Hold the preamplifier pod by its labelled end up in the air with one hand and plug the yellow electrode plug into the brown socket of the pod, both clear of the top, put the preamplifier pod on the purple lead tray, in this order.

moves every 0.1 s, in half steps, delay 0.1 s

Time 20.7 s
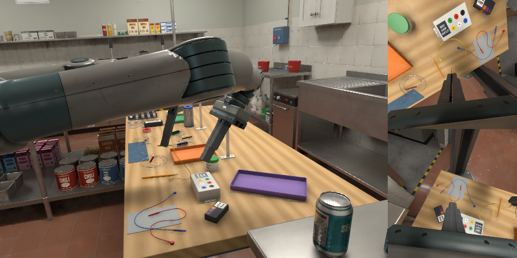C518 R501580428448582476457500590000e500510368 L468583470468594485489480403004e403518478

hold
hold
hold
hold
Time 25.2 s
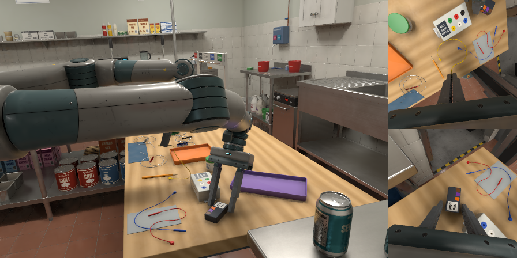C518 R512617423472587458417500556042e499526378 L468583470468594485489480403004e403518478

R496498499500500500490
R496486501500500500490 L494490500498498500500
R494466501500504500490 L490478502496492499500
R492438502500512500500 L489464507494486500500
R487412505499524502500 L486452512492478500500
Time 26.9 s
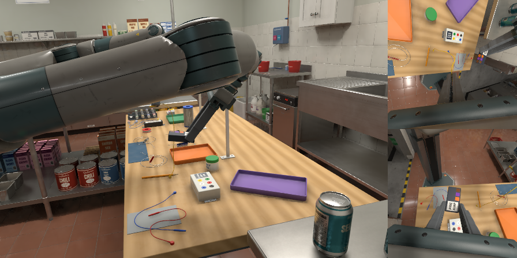C518 R490562437438578503505500600039e500503355 L463546478500585448551455426004e378504508

R406398553505570513500e489464426 L507434480485460489500
R414410549505560511500e487464443 L516458467489466490500
R427426544504548509500e488468460 L518480458492472492500
R439440536504538507500 L514492457495480495500
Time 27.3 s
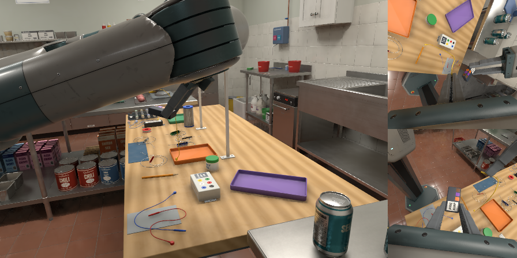C518 R475546445440574529543500590039e499496342 L464535476518581444563447444004e369501515

R455458526503526505500 L505498462
R471474516 L498498469498494499500
L494498475
L491498480
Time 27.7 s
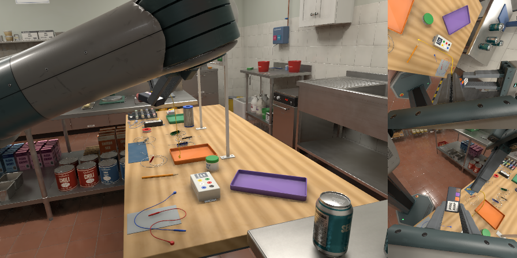C518 R468538450443572540558501581039e497492338 L466534470524579444567444451004e366501517

L490498484
hold
hold
hold
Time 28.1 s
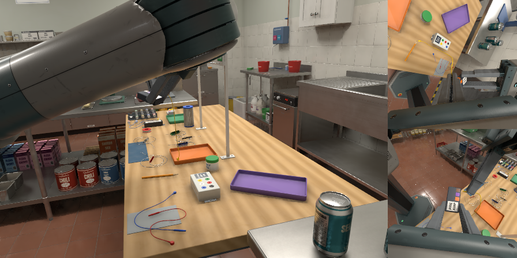C518 R467538450443572541559500581039e497492338 L465534467525579443567444451004e366500517

hold
hold
hold
hold
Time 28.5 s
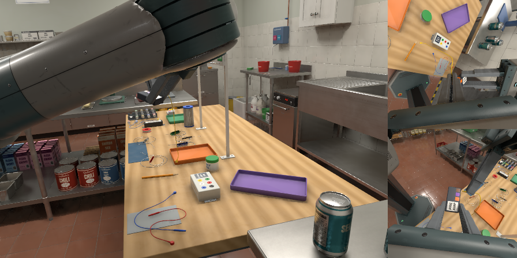C518 R467538450443572541559500581039e497492338 L465534467525579443567444451004e366500517

hold
hold
hold
hold
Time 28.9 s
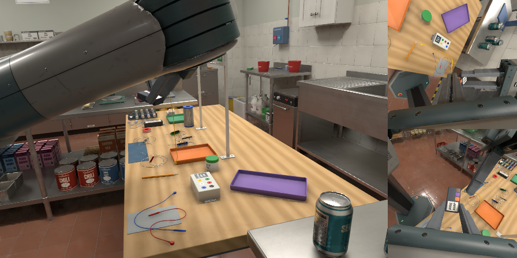C518 R467538450443572541559500581039e497492338 L465534467525579443567444451004e366501517

hold
hold
hold
hold
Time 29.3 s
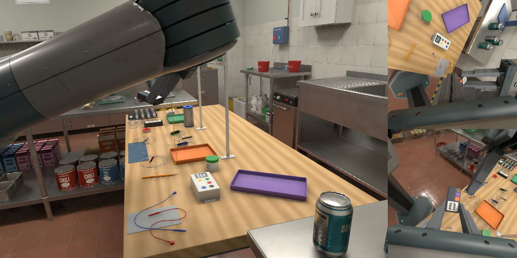C518 R467538450443572541559500581039e497492338 L465534467525579443567444451004e366501517

hold
hold
hold
hold
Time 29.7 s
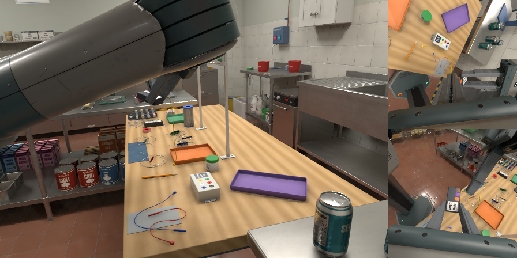C518 R467538450443572541559500581039e497492338 L465534467525579443567444451004e366501517

hold
hold
hold
hold
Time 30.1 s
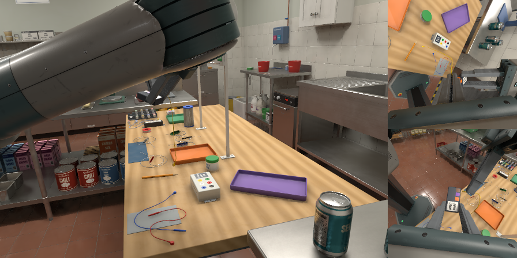C518 R467538450443572541559500581039e497492338 L465534467525579443567444451004e366501517

hold
hold
hold
hold
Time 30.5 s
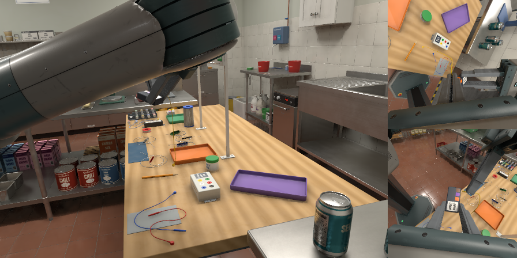C518 R467538450443572541559500581039e497492338 L465534467525579443567444451004e366501517

hold
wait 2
L497500497
L497502495
L496502493
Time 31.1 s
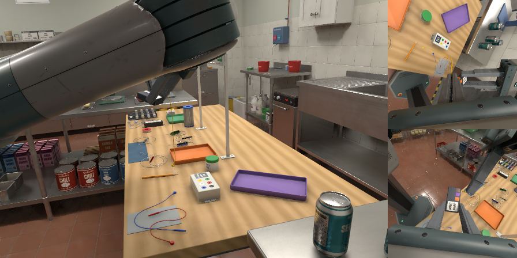C518 R467538450443572541559500581039e497492338 L465534467525579443567444451004e366501517

L494500493
L492498494
L492498494
L492498494
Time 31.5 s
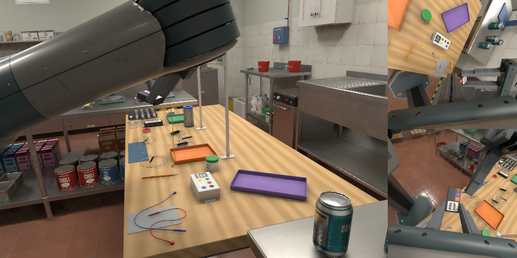C518 R467538450443572541559500581039e497492338 L465535466525579443567444451004e366501517

L492498494
L492498494
hold
hold
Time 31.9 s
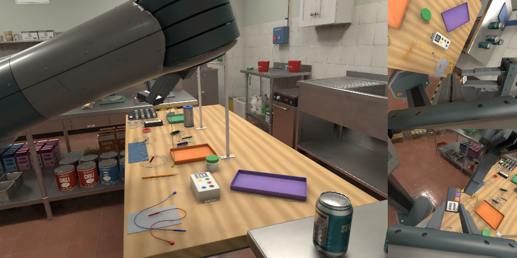C518 R467538450443572541559501581039e497492338 L464535465525579444567444451004e365501518

hold
hold
hold
hold
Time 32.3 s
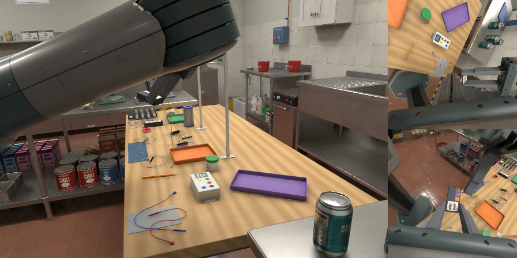C518 R467538450443572540558501581039e497492338 L464535465525579444567444451004e365500518

hold
hold
hold
hold
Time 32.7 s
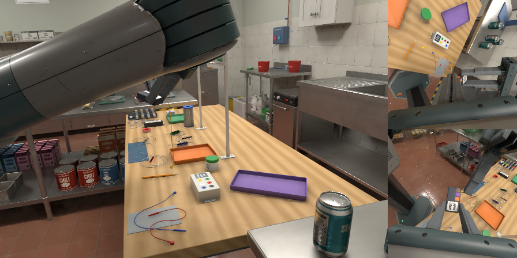C518 R467538450443572540558501581039e497492338 L464535465525579444567444451004e365500518

L495498495
L491498490
L488498486
L486498485
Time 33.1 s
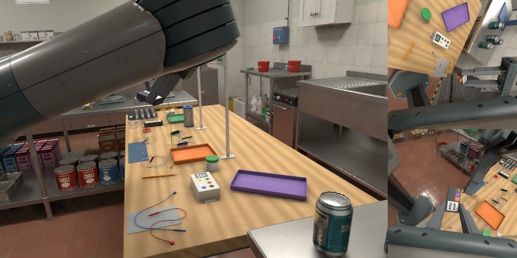C518 R467538450443572540558501582039e497492338 L464535465525579444567444451004e365500518

L485498483
L485498481
hold
L490498486498502500500
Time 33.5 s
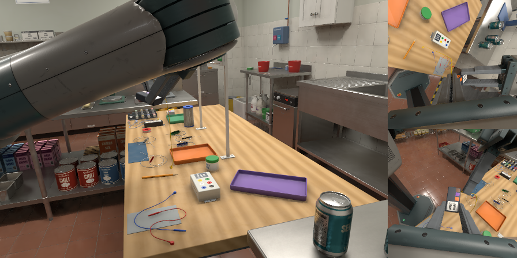C518 R467538450442572539557501582039e497492338 L462535463526579444567444451004e364500519

hold
L494498491
L497498497
L500498502
